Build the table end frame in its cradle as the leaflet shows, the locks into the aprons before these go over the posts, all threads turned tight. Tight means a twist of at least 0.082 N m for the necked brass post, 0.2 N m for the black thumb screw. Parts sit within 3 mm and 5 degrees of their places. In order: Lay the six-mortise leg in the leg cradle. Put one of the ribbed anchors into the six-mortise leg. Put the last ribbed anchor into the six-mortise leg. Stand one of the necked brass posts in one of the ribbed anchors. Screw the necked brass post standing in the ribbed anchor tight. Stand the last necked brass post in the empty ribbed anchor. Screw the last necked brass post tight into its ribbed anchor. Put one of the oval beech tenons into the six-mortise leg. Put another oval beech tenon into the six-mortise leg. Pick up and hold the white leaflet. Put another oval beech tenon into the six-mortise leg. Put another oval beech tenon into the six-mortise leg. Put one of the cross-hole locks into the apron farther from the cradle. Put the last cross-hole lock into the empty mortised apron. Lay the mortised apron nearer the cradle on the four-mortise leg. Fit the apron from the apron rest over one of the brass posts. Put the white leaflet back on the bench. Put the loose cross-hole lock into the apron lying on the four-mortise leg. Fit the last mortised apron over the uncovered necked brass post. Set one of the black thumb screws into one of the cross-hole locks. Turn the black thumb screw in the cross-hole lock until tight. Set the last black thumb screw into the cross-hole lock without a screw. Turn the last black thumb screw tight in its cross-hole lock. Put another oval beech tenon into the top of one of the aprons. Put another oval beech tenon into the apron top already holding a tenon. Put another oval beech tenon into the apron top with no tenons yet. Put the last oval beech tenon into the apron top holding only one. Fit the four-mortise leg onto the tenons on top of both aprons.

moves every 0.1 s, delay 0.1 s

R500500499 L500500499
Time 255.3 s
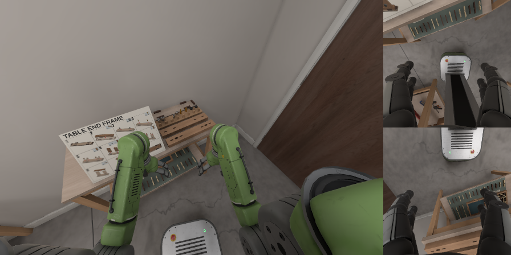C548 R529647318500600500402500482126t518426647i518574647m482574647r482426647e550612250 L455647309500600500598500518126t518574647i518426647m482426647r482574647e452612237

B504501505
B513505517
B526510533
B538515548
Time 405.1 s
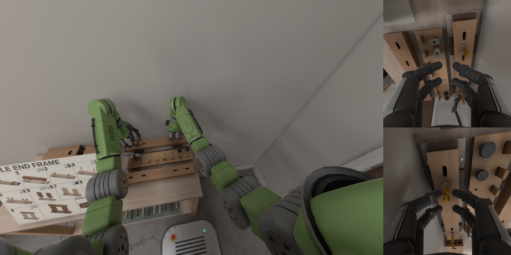C549 R471659375479598498510500401018t518483646i518517647m482518646r482483646e520610308 L423645353521598502494500600019t519518646i518482646m482482646r482518646e435608282

Rt500504500i500495500m500496500r500504500
Rt500504500i500495500m500496500r500504500
Rt500504500m500496500r500504500
Rt500499500i500500499m500496500r500504500
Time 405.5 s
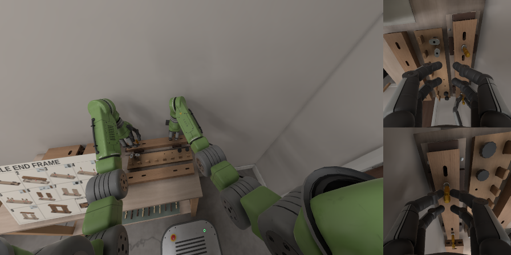C549 R471659375479598498510500401009t518488646i518513647m482513646r482487646e520610308 L423645352521598502494500600019t519518646i518482646m482482646r482518646e435608282

Rt500510496i500484493m500486494r500514494
Rt500520490i500470483m500474485r500526485
Rt500524486i500465478m500470480r500530480
R501499499500504500500t500522488i500468481m500476485r500524485
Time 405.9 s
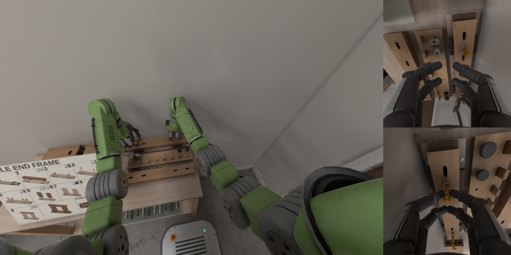C549 R471659375479598498510500401005t518489646i518511646m482505643r482495644e520610308 L423645352521598502494500600019t519518646i518482646m482482646r482518646e435608282

R502500502500524500500
R503500504500545500500t500521489i500468482m500477487r500523486
R504500505501557500500
R505501505501560500500i500469482
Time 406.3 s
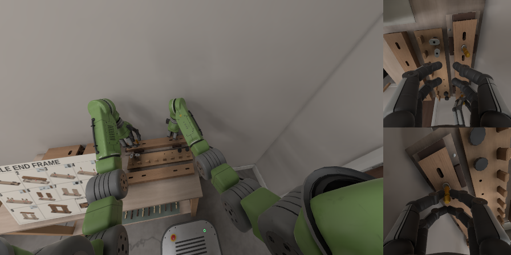C549 R472659377480598507468500405005t518490646i518511646m482505643r482495643e521613306 L423645352521598502494500600019t519518646i518482646m482482646r482518646e435608282

R507500505500560501500
R508500504500560501500
R509501502500560500500t500520490i500470483m500478487r500522487
R510501501500561500500
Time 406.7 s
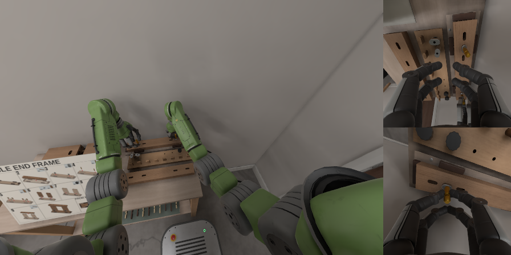C548 R474659379492598520408500461005t518490646i518511646m482505643r482495643e519617303 L423645353521598502494500600019t519518646i518482646m482482646r482518646e435608282

R510500500500561500500
R510500498500560500500t501519490i500470484m500479488r500521488
R509501497500560500500
R509501496500560500500t500518491i500471485
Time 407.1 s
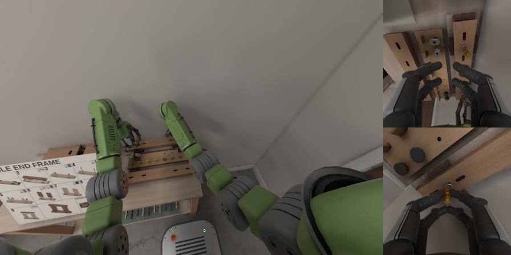C548 R478659379509598519411500545005t518490646i518511646m482505643r482495643e515615304 L423645353521598502494499600019t519518646i518482646m482482646r482518646e435608283

R508500494500560500500m500480489r500520489
R507500494500556500500
R505500496500536500500
R504500498500514500500
